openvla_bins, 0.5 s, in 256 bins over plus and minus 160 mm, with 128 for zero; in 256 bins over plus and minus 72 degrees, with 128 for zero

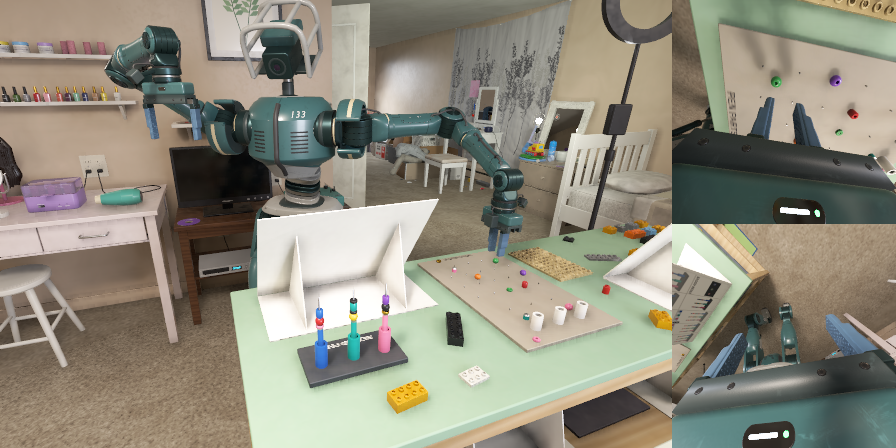R -400 -223 899, 1 94 35, -98 -7 21, 110. L 471 75 1059, 0 94 34, 29 33 -90, 28. Base. Camera 504, -1 -94 -35

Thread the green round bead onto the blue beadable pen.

128 128 128 128 128 128 255 137 126 143 128 125 127 64 128 128 128
